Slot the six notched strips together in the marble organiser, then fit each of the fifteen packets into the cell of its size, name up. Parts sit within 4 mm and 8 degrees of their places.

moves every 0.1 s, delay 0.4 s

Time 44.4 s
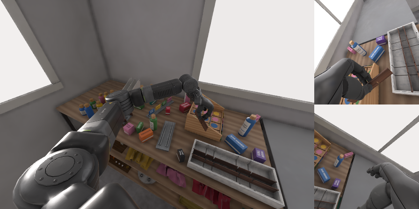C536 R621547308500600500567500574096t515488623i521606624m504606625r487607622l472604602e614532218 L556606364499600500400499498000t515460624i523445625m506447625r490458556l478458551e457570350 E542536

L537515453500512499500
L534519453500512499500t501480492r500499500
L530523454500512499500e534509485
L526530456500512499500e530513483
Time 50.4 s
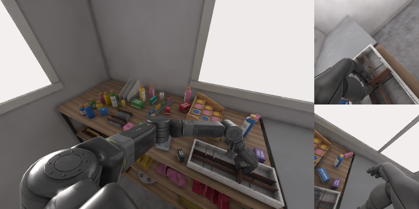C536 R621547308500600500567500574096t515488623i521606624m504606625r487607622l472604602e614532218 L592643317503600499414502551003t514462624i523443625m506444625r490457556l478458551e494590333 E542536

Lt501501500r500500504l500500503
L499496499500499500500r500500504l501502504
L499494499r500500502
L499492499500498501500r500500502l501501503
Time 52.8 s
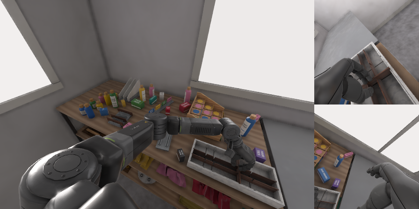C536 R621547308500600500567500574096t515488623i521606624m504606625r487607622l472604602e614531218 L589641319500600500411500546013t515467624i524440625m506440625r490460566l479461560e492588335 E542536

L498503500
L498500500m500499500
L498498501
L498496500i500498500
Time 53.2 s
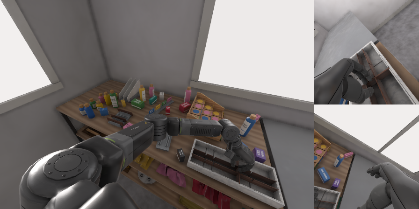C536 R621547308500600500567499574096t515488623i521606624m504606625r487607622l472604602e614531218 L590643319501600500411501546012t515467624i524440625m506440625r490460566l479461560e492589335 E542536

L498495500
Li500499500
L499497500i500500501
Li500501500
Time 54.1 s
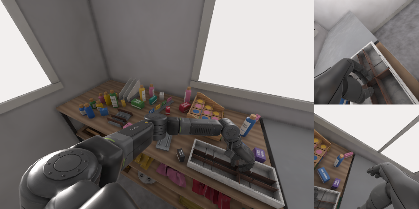C536 R621547308500600500567500574096t515488623i521606624m504606625r487607622l472604602e614531218 L589642319500600500411500546013t515467624i524439626m506439625r490460566l479461560e491589335 E542536

L463486539500487499500
L459486543500487499500e455490518
L458487541499487499500
L457486541499486499500
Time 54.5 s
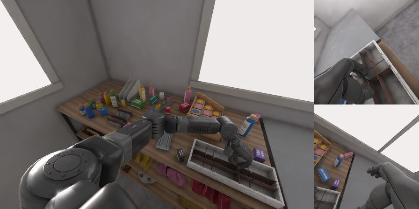C536 R621547308500600500567500574096t515488623i521606624m504606625r487607622l472604602e614531218 L587639323500600500409500541020t515471624i524436626m506436625r490460566l479461560e488588337 E542536

L456488539500487500500
L456488539500487500500
L455488538500487500500
L454488538500487499500
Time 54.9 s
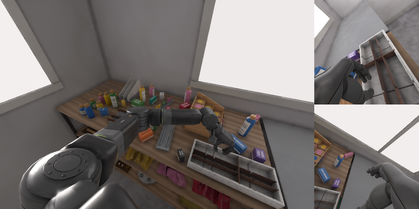C536 R621547308500600500567499574096t515488623i521606624m504606625r487607622l472604602e614532218 L573635338502600500403502525021t515471624i524436626m506435625r490460566l479461560e471585344 E542536

L454488537500488499500e458486501
L454489536500488500500
L454489535500488500500
L454489535500487500500
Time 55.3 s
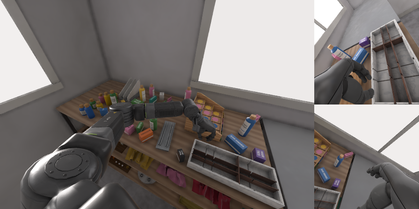C536 R621547308500600500567500574096t515488623i521606624m504606625r487607622l472604602e614532218 L554630355503600500400503505021t515471624i524436626m506435625r490460566l479461560e449581347 E542536

L452489536500487499500
L452490534500487499500
L452490534501488500500
L453490533501488500500
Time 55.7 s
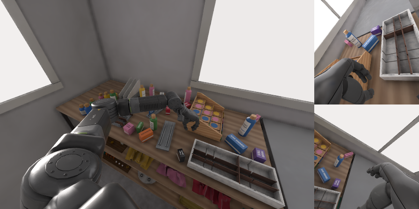C536 R621547308500600500567500574096t515488623i521606624m504606625r487607622l472604602e614532218 L539626367504600500401504491021t515471624i524436626m506435625r490460566l479461560e438577346 E542536

L452491533500488500500
L451492532500487499500
L451492532500487499500
L450493532501487500500
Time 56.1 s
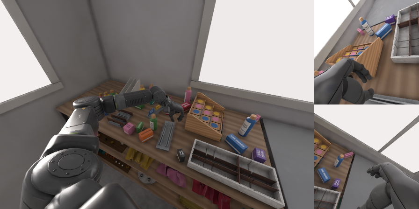C536 R622547308500600500567500574096t515488623i521606624m504606625r487607622l472604602e614532218 L518622383505600502404505472021t515471624i524436626m506435625r490460566l479461560e422571342 E542536

L449493531501487500500
L449494530501487500500
L449494530501487499500
L449496529501488499500
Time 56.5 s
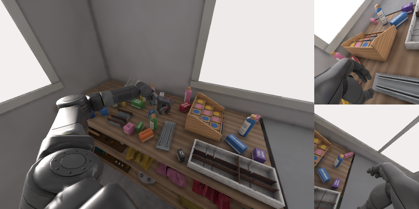C536 R622547308500600500567500574096t515488623i521606624m504606625r487607622l472604602e614532218 L502620394505600502409506458021t515471624i524436626m506435625r490460566l479461560e414568338 E542536

L448498529501487500500
L448499528501487500500
L448501527500487500500
L447504526501487500500
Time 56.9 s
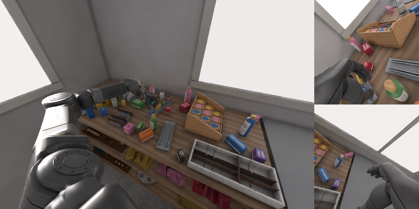C536 R622547308500600500567500574096t515488623i521606624m504606625r487607622l472604602e615532218 L483618406506600504418507443021t515471624i524436626m506435625r490460566l479461560e408564335 E542536

L448508525501487500500
L448511523501487500500
L449517521501486499500e503502503
L452525518501486499500
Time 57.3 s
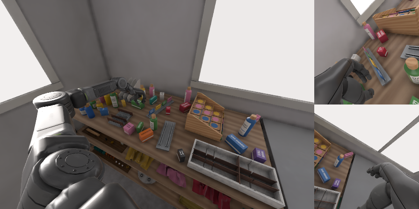C536 R622547308500600500567500574096t515488623i521606624m504606625r487607622l472604602e615532218 L463618418505600505429508430021t515471624i524436626m506435625r490460566l479461560e405561332 E542536

L459531515501486500500
L472534508501488501500
L484530504501491501500
L493523501501494500500
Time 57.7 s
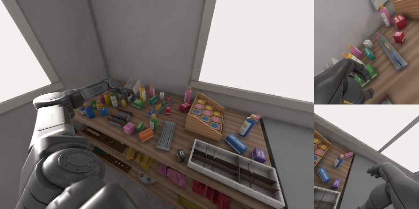C536 R622547308500600500567500574096t515488623i521606624m504606625r487607622l472604602e615532218 L443623427505600507442509419021t515471624i524436626m506435625r490460566l479461560e405562332 E542536

L497514500501496500500
hold
hold
L500498498
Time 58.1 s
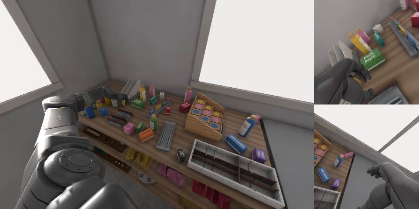C536 R622547308500600500567500574096t515488623i521606624m504606625r487607622l472604602e615532218 L431636432504600508456509411021t515471624i524436626m506435625r490460566l479461560e408567334 E542536

hold
L500499498
L500504498500499500500
L500510497
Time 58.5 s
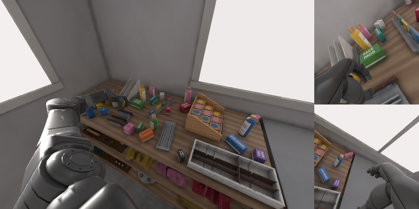C536 R622547308500600500567500574096t515488623i521606624m504606625r487607622l472604602e615532218 L430640432504599509459510409021t515471624i524436626m506435625r490460566l479461560e408568334 E542536

L500514497499499500500
L501515497
L501512498
L500507498
L500502499
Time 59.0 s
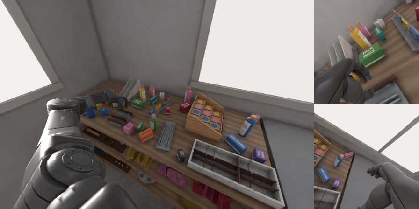C536 R622547308500600500567500574096t515488623i521606624m504606625r487607622l472604602e615532218 L429642432504600509459510409021t515471624i524436626m506435625r490460566l479461560e409569334 E542536

hold
hold
hold
hold
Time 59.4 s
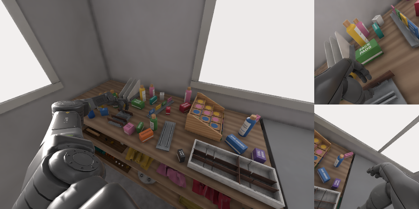C536 R622547308500600500567500574096t515488623i521606624m504606625r487607622l472604602e615532218 L429647432504600508460509409021t515471624i524436626m506435625r490460566l479461560e410572334 E542536

hold
L501498498
L502497497
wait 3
L499499500t500498500i500503500m500501500
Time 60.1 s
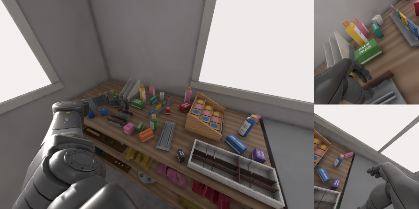C536 R622547308500600500567500574096t515488623i521606624m504606625r487607622l472604602e615532218 L430647431504600508460509409021t515471624i524436626m506435625r490460566l479461560e410572334 E542536

L499500501t500495500i500506500m500505500
L499499500501499499500t500495500i500506500
Lt500495500i500506500m500505500
L499498499t500496500i500506500m500505500
Lt500496500i500507499m500505500
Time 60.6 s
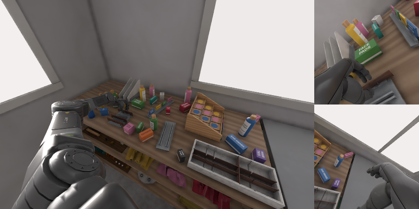C536 R622547308500600500567500574096t515488623i521606624m504606625r487607622l472604602e615532218 L430647432504600508460509409019t515470624i524437626m506436625r490460566l479461560e411573335 E542536

Lt500496500i500506499m500505500
Li500502500m500505500
Lt500498500m500500499
L500496498t501491497i498505498m500503498r500500499l500500499
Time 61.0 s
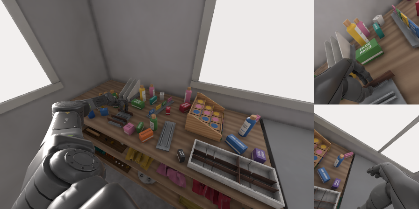C536 R622547308500600500567500574096t515488623i521606624m504606625r487607622l472604602e615532218 L429647432504599509461510409007t515465624i524444626m506442625r490460566l479461560e410573334 E542536

L500488498t502483493i497509496m499506496r500500497l500500497
L502479499500501501500t502478491i497511495m499509496l501500497
L511472499500504500500t502480492r500500497
L523469498500508500500t503480492i498512495m500509496r500500497l501499497
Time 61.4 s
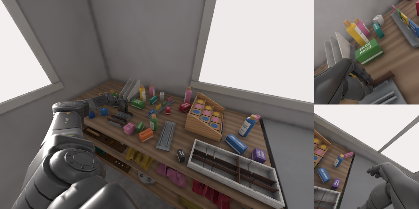C536 R622547308500600500567500574096t515488623i521606624m504606625r487607622l472604602e615532218 L429647432504599509461510409002t515463625i524447626m506446625r490460566l479461560e410573335 E542536

L539471494500511500500r500500497
L550474492500513500500r500500497l500500498
L557477488500513500500r500500497l500500498
L558479486500513500500
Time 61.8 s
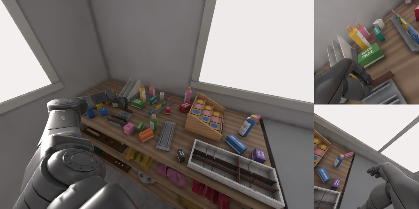C536 R622547308500600500567500574096t515488623i521606624m504606625r487607622l472604602e615532218 L432640432504600509458510410000t515461624i523448625m506447625r490460563l479461557e409569334 E542536

L558480483500513500500
L557482481500513500500i496510496r499499498l500499498e508497506
L556482479500512499500
L557482477500512499500
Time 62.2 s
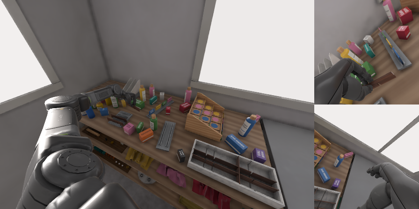C536 R622547308500600500567500574096t515488623i521606624m504606625r487607622l472604602e615532218 L450631429505600508444510418000t515461624i525449625m507447625r491460559l479460553e409567335 E542536

L556483475500512500500i497511495r500498499l500499499
L555484475500512500500
L555484473500512500500
L555484472500512499500
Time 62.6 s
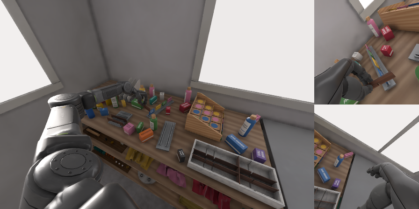C536 R622547308500600500567500574096t515488623i521606624m504606625r487607622l472604602e615532218 L472624422507600507431510428000t515461624i524448626m507447625r490459557l479459551e411565337 E542536

L554484471500512500500
L553484470500512500500
L552485469500512500500e522501510
L552486468500512499500
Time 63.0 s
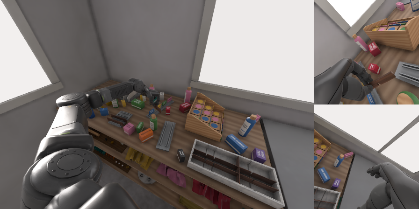C536 R622547308500600500567500574096t515488623i521606624m504606625r487607622l472604602e615532218 L496618411508600506419510442000t515461624i524449625m507447625r490458556l478458551e417567340 E542536

L552486467500512500500
L552486465500512500500
L551487464500511500500
L550488463500511500500
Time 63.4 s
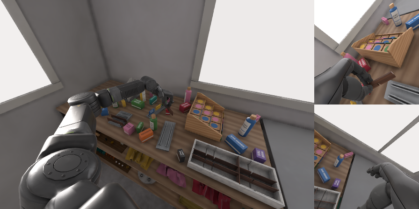C536 R622547308500600500567500574096t515488623i521606624m504606625r487607622l472604602e614532218 L514613402509600505412510454000t515461624i524449625m507447625r490458556l478458551e424568343 E542536

L550489462500512500500e535500508
L550489462500512499500e536499507
L548490461500512499500
L547491459500512500500
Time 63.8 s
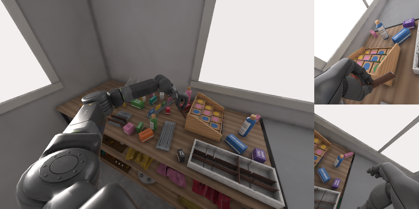C536 R622547308500600500567500574096t515488623i521606624m504606625r487607622l472604602e614532218 L535609387509600503405510469000t515461624i524449625m507447625r490458556l478458551e437570347 E542536

L547492459500512500500
L547494457500512500500
L545495457500512499500
L544496456501512499500e541499496
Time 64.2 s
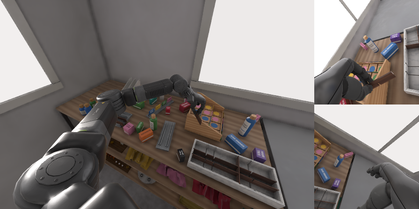C536 R621547308500600500567500574096t515488623i521606624m504606625r487607622l472604602e614532218 L552605375510599502402510483000t515461624i524449625m507447625r490458556l478458551e447569349 E542536

L543499455500512500500e542498494
L542501454500512500500
L540504453500512500500
L539507452500512499500
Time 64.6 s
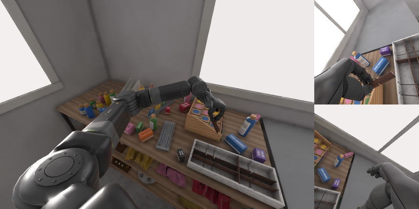C536 R621547308500600500567500574096t515488623i521606624m504606625r487607622l472604602e614531218 L569603359510599500401510499000t515461624i524449625m507447625r490458556l478458551e463570349 E542536

L536512452500512499500
L534516452500512499500
L530523452500513500500
L526530455500513500500e532513478
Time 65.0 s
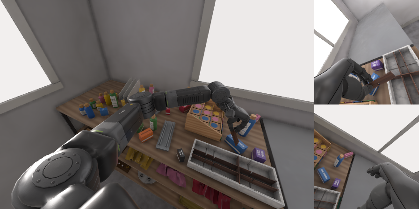C536 R621547308500600500567500574096t515488623i521606624m504606625r487607622l472604602e614531218 L587605339510600499402510517000t515461624i524449625m507447625r490458556l478458551e483571345 E542536

L520539461500513500500e526517478
L515544469500512499500e521521478
L508545479500511499500e515524481
L503538488500509499500t504479492r500499500
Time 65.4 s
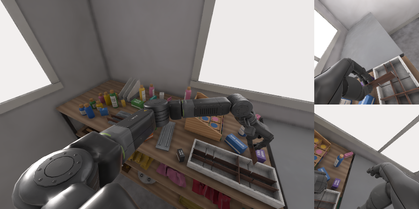C536 R621547308500600500567500574096t515488623i521606624m504606625r487607622l472604602e614531218 L599612323509600497405510531000t515461624i524449625m507447625r490458556l478458551e493574340 E542536

L500529495
L499518498500502500500
L498509499
hold
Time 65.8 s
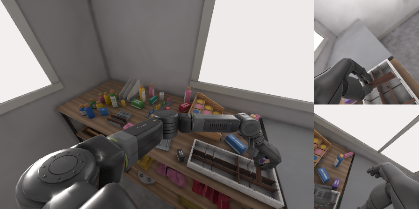C536 R621547308500600500567500574096t515488623i521606624m504606625r487607622l472604602e614532218 L604629312509600496412510546000t515461624i524449625m507447625r490458556l478458551e502582332 E542536

hold
hold
hold
L499499501
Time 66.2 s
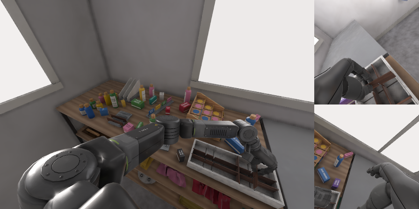C536 R621547308500600500567500574096t515488623i521606624m504606625r487607622l472604602e614531218 L604636311509600495413510548000t515461624i524448625m507447625r490457556l478458551e503586328 E542536

L498499502
hold
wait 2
L498498500500499500500
L498497500500498500500
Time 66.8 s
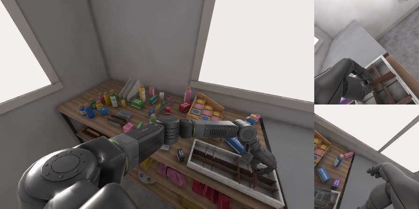C536 R621547308500600500567500574096t515488623i521606624m504606625r487607622l472604602e614531218 L604636312509600495413510548000t515461624i524448625m507447625r490457556l478458551e503586329 E542536

L499497499500496500500
L500497499499495501500
L499499499499495501500
L499500499500496501500
L499501499500497500500
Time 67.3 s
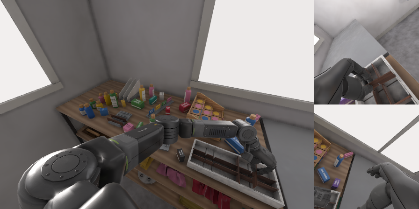C536 R621547308500600500567500574096t515488623i521606624m504606625r487607622l472604602e614531218 L604636312509600496412510547000t515461624i524448625m507447625r490457556l478458551e503586329 E542536

L499499500
hold
hold
hold
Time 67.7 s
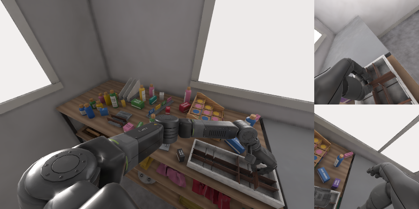C536 R621547308500600500567500574096t515488623i521606624m504606625r487607622l472604602e614531218 L604636312507600495409509541000t515461624i524448625m507447625r490457556l478458551e502586329 E542536

L498499499501499500500
L497500499504498499500
L497500498505498499500
L498500499
L499500499
